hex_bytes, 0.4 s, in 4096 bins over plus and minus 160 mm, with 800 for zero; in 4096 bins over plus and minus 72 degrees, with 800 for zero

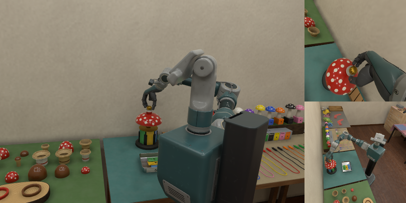R 4 412 1275, 1 100 1, -72 0 69, 38, tips 15 20 125, 24 73 125, 6 73 126, -10 40 66, -21 39 59. Base. Camera 653, 1 29 96, 100 -5 0

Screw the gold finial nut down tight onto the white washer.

7FA8078028047FF389995800800800800800800800800800800800800800800800800800800
